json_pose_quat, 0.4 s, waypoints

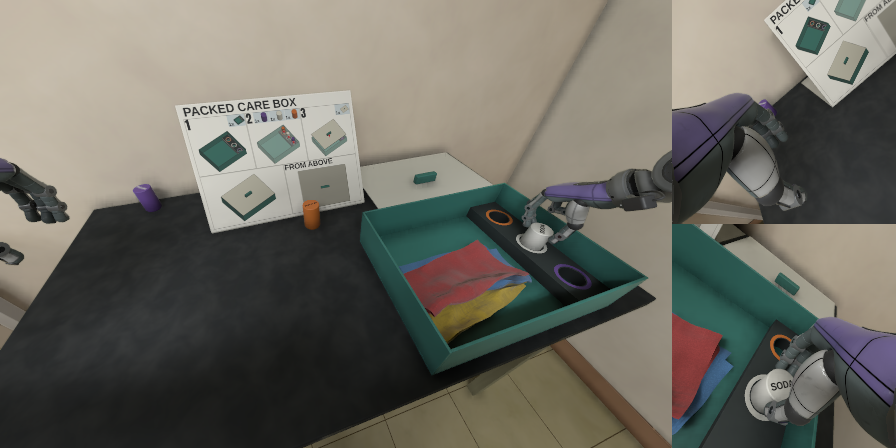R 571 -442 82, 0 0 -100, 95 30 0, 39, tips 16 18 124, 23 73 126, 6 72 126, -10 43 56. L 419 398 218, 0 0 -100, -99 -15 0, 60, tips 15 -9 124, 21 -84 126, 4 -84 126, -12 -85 121. Base. Head 0 42. Camera 191 0 441, 74 0 -67, 0 -100 0
{"right": {"position": [0.571, -0.442, 0.082], "rotation": [0.001, 0.591, 0.807, -0.001], "gripper": 0.039, "thumb": [0.016, 0.018, 0.124], "index": [0.023, 0.073, 0.126], "middle": [0.006, 0.072, 0.126], "ring": [-0.010, 0.043, 0.056]}, "left": {"position": [0.419, 0.398, 0.218], "rotation": [0.001, -0.759, 0.651, 0.000], "gripper": 0.060, "thumb": [0.015, -0.009, 0.124], "index": [0.021, -0.084, 0.126], "middle": [0.004, -0.084, 0.126], "ring": [-0.012, -0.085, 0.121]}, "base": [0.000, 0.000, 0.000], "head": [0.001, 0.739]}

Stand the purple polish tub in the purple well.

{"right": {"position": [0.576, -0.404, 0.135], "rotation": [0.015, 0.601, 0.799, 0.019], "gripper": 0.057, "thumb": [0.015, 0.010, 0.124], "index": [0.023, 0.083, 0.126], "middle": [0.006, 0.082, 0.126], "ring": [-0.010, 0.041, 0.062]}, "left": {"thumb": [0.015, -0.008, 0.124], "middle": [0.004, -0.085, 0.125]}, "head": [0.001, 0.737]}
